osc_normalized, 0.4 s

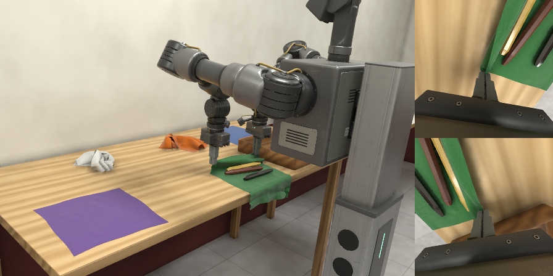R 433 -168 853, 0 0 -100, 98 -22 0, 2. L 453 71 853, 0 0 -100, -100 -1 0, 1. Base. Camera -481 1079 1346, 67 -69 -28, -70 -71 7

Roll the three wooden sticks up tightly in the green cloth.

[0.159, -0.005, -0.104, 0.001, 0.004, 0.084, 0.97, 0.157, 0.010, -0.101, 0.000, 0.000, 0.000, 0.98, 0.000, 0.000, 0.000]
